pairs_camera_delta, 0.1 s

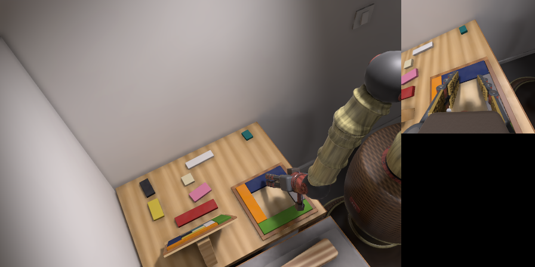R 288 172 1304, -21 5 98, 97 -11 22, 50. Base. Camera 1239, -14 -60 -79

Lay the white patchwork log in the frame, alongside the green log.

position x=-54 y=-19 z=+15 rotation rx=-12.4 ry=+2.1 rz=+11.3 | base forward=+0 left=+0 turn_left=+0.0
